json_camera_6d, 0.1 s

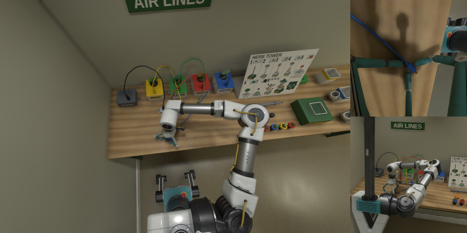R -41 154 868, -4 47 88, -40 80 -45, 32, tips 0 -22 167, 20 12 167, -20 11 168. Base. Camera 848, 0 -36 -93
{"arm": {"position": [-0.041, 0.154, 0.868], "rotation": [0.914, 0.372, -0.162, -0.404, 0.798, -0.448], "gripper": 0.032, "thumb": [0.000, -0.022, 0.167], "index": [0.020, 0.012, 0.167], "middle": [-0.020, 0.011, 0.168]}, "base": [0.000, 0.000, 0.000]}

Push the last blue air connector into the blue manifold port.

{"arm": {"position": [-0.041, 0.155, 0.869], "rotation": [0.914, 0.371, -0.163, -0.403, 0.797, -0.450], "gripper": 0.023, "thumb": [0.000, -0.018, 0.168], "index": [0.016, 0.009, 0.167], "middle": [-0.015, 0.009, 0.168]}, "base": [0.000, 0.000, 0.000]}
